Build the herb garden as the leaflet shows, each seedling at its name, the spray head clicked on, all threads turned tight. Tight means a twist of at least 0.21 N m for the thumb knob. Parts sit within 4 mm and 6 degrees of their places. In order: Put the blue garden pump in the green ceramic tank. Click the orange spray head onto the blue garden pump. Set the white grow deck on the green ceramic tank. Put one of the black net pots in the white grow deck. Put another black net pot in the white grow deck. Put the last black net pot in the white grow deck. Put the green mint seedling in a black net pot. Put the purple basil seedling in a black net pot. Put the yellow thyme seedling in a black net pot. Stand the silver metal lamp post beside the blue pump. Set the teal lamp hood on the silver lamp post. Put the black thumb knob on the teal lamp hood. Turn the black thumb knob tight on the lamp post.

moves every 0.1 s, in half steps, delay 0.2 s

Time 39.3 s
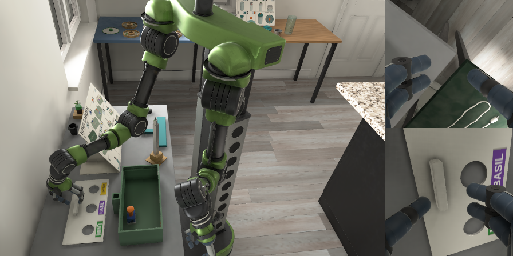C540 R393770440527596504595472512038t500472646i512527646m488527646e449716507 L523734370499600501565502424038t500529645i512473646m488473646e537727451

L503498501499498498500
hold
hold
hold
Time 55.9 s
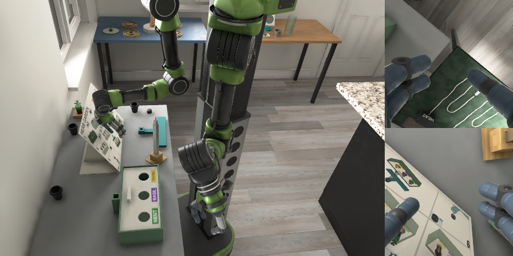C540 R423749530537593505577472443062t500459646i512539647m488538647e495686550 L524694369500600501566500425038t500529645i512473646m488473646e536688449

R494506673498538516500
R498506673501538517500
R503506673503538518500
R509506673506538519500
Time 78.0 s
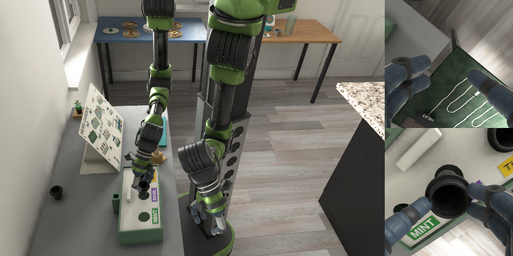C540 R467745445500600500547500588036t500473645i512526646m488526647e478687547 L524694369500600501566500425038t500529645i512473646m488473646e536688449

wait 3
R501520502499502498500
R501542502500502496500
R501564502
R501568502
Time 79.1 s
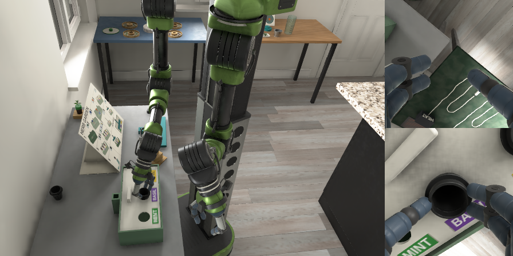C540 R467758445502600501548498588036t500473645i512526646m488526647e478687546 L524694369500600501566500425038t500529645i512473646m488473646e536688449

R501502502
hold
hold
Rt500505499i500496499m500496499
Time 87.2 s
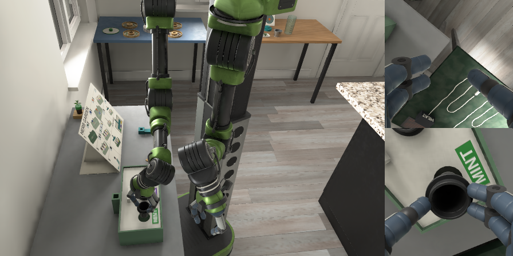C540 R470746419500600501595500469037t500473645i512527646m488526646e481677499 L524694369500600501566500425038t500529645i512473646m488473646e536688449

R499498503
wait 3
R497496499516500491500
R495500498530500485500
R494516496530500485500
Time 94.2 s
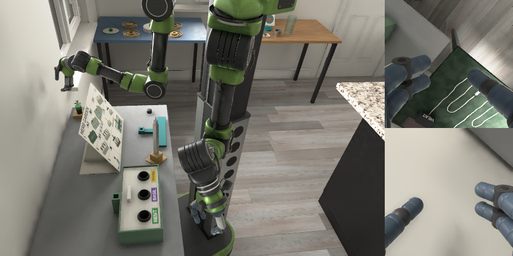C540 R352708572455588513564542436054t500464645i512535646m488535647e471687542 L524694369500600501566500425038t500529645i512473646m488473646e536688449

R497598619494508470500
R498622592488508468500
R498640566486508467500
R500652546480508465500
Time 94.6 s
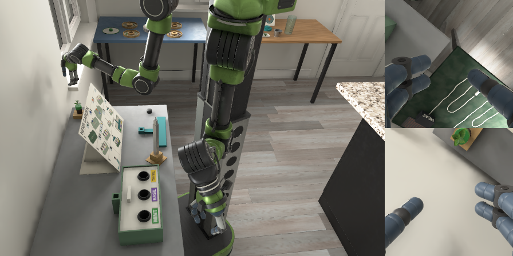C540 R351718596471595514567530432054t500464645i512535646m488535647e459686548 L524694369500600501566500425038t500529645i512473646m488473646e536688449

R501632528482508469500
R502582514489504479500
R503534503
R504506498499500498500
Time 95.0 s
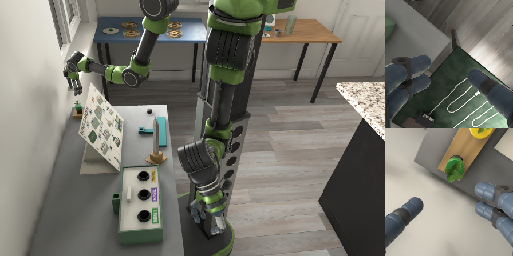C540 R351743606491600504568509427054t500464645i512535646m488535647e447681555 L524694369500600501566500425038t500529645i512473646m488473646e536688449

hold
hold
hold
hold
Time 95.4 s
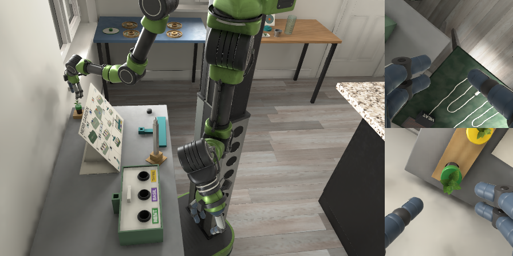C540 R351748606496600502567505426054t500464645i512535646m488535647e444680557 L524694369500600501566500425038t500529645i512473646m488473646e536688449

hold
hold
R502498499
hold
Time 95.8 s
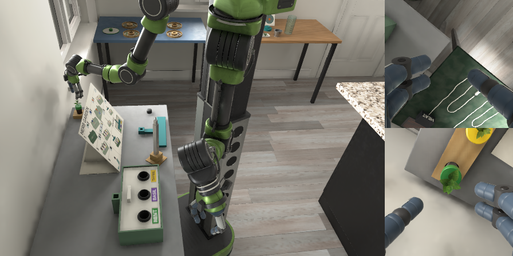C540 R351748606496600502567505426054t500464645i512535646m488535647e444680557 L524694369500600501566500425038t500529645i512473646m488473646e536688449

hold
R503522501498502494500
R501542502493502490500
R501542502
hold
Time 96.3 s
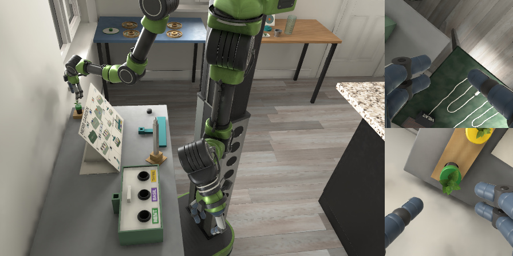C540 R351750606497600502567503426054t500464645i512535646m488535647e443680557 L524694369500600501566500425038t500529645i512473646m488473646e536688449

hold
hold
hold
hold
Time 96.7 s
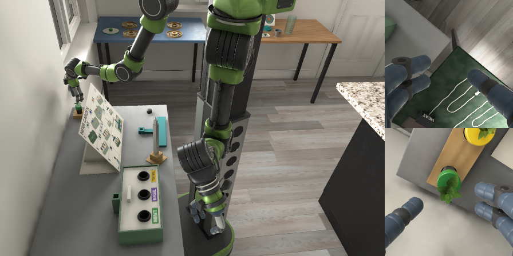C540 R351754606500600499567499426054t500464645i512535646m488535647e440678559 L524694369500600501566500425038t500529645i512473646m488473646e536688449

hold
R504498498
hold
hold
hold
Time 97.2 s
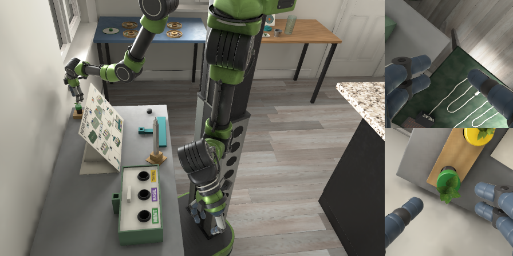C540 R351754606500600499567500426054t500464645i512535646m488535647e440678559 L524694369500600501566500425038t500529645i512473646m488473646e536688449

R503526501t500504500i500496500m500496500
R500554500502500499500t500505500i500495500m500495500
R500572500i500495500m500495500
R498568501t500505500i500495500m500495500
R502552499t500505500i500495500m500495500
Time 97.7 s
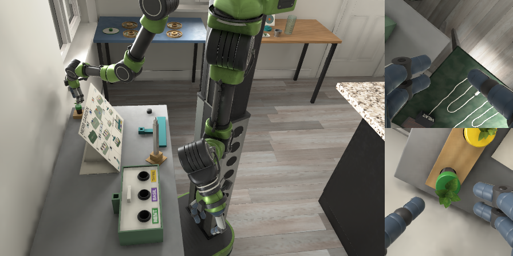C540 R351759606500600500567500425047t500467645i512532646m488532647e437676560 L524694369500600501566500425038t500529645i512473646m488473646e536688449

R503534501t500505500i500495500m500495500
R504516498t500504500i500495500m500495500
Rt500504500i500495500m500495500
R504500498t500504500i500495500m500495500
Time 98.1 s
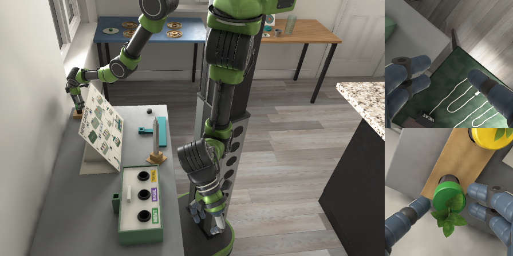C540 R351768606501600500567500426037t500472645i512527646m488527647e434674561 L524694369500600501566500425038t500529645i512473646m488473646e536688449

Rt500504500i500495500m500495500
R503496501t500501500i500499500m500499500
R503494501t500504499i500497499m500497499
R503494501t500509497i500495498m500494498
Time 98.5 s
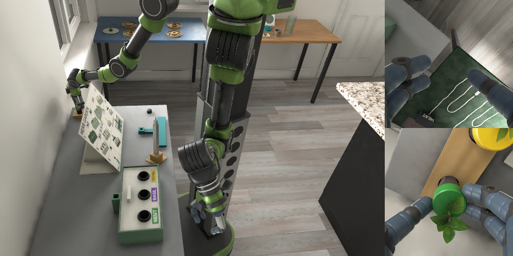C540 R351769606500600500567500426029t500476646i512522647m488522647e433674561 L524694369500600501566500425038t500529645i512473646m488473646e536688449

R502494499t500511496i500492497m500492497
hold
Rt500510497i500492498m500491498
hold
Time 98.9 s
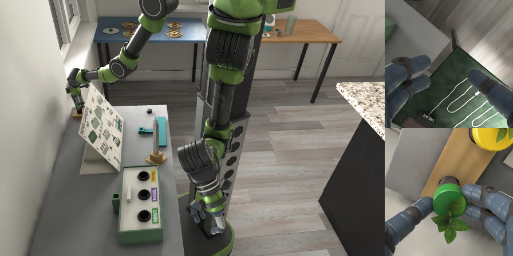C540 R351768606501600500567500426027t500477645i512522646m488522646e434674561 L524694369500600501566500425038t500529645i512473646m488473646e536688449

hold
R502480499m500491497
R502456499500504504500
R503418497505516517500
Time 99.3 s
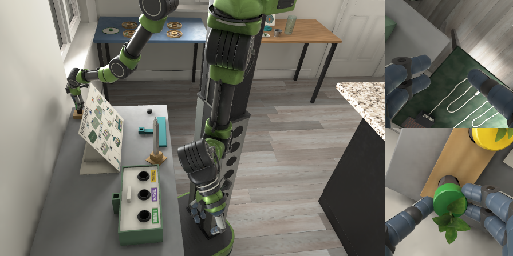C540 R351768606501600500567500426027t500477645i512522646m488522647e434674561 L524694369500600501566500425038t500529645i512473646m488473646e536688449

R507384495512530532500
R512356486515544544500
R514342481512554547500
R513338468506558550500
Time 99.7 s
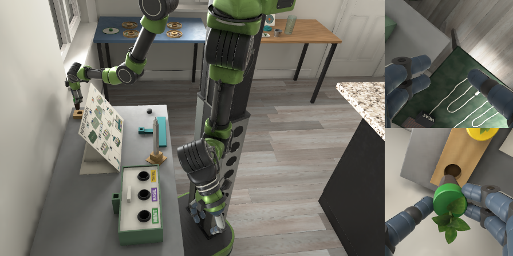C540 R351754606490599504558510419027t500477645i512522646m488522646e442679557 L524694370500600501566500425038t500529645i512473646m488473646e536688449

R512340458499560548500
R513350440493558549500
R516360421484558548500
R520386395475554548500
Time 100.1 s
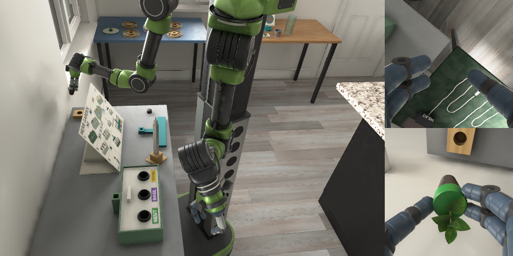C540 R352727600465593515523524406027t500477645i512522646m488522646e456685549 L524694369500600501566500425038t500529645i512473646m488473646e536688449

R525412372468552547500
R531448354460548543500
R535472343452546540500
R543492342444542537500
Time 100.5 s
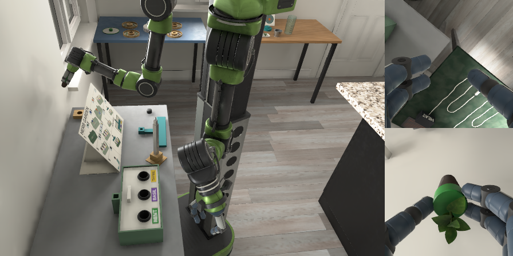C540 R355708579444581517484509402027t500477645i512522646m488522646e467687543 L524694369500600501566500425038t500529645i512473646m488473646e536688449

R548498344440540532500
R556502347435536526500
R561502349430534519500
R567502353427530512500
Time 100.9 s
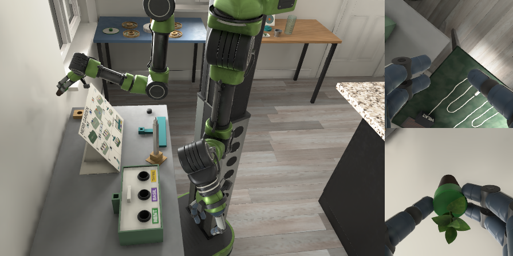C540 R361706556432572508464477409027t500477645i512522646m488522646e474687541 L524694369500600501566500425038t500529645i512473646m488473646e536688449

R572500358424528506500
R576500363424526500500
R577500366423526494500
R578502368424524485500
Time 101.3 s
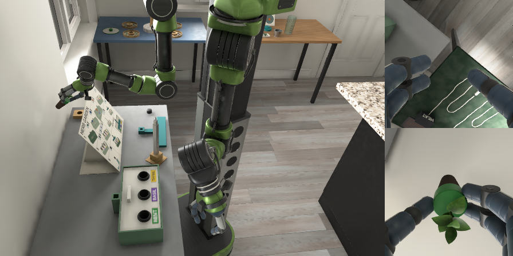C540 R372706530426567493453441435027t500477645i512522646m488522646e483687543 L524694369500600501566500425038t500529645i512473646m488473646e536688449

R579502370423522479500
R581500374427520473500
R581500376429520467500
R584500377435520460500
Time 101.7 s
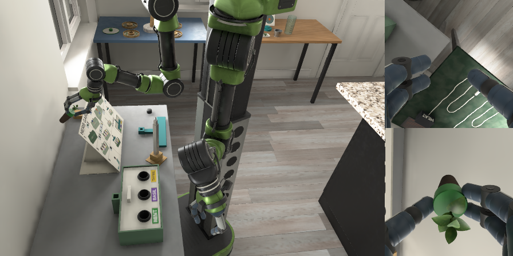C540 R385706507428565475441424473027t500477645i512522646m488522646e489687546 L524694369500600501566500425038t500529645i512473646m488473646e536688449

R586500376440516456500
R590498374452508455500
R595500372467498458500
R599498370478490459500
